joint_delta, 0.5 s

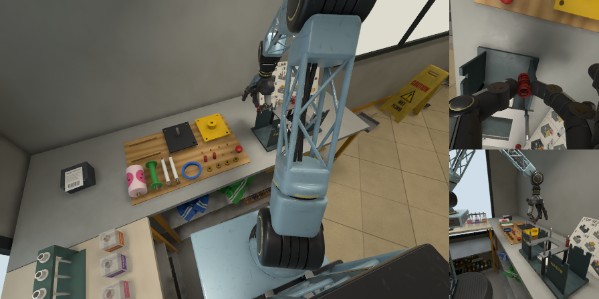R joints 24 31 3 101 -2 48 -33, 678 -245 241, 0 0 -100, 97 22 0, 13, tips 0 -19 175, 30 95 176, 0 17 177, -30 99 175. Torso joints 545. Base. Head -19 53. Camera 10 179 888, 57 -20 -80, -33 -94 0

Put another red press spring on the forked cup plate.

R546539479346512612488487t500512495i500500500m500482492r500500500
